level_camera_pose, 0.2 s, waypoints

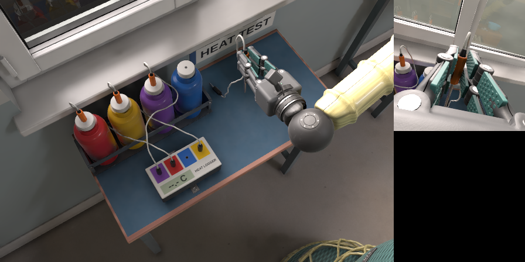R 117 739 500, -46 23 86, 89 2 46, 16. Base. Camera 1195, 0 92 40, 100 0 0
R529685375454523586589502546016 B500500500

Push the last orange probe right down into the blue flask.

R506695389450508586586500550000
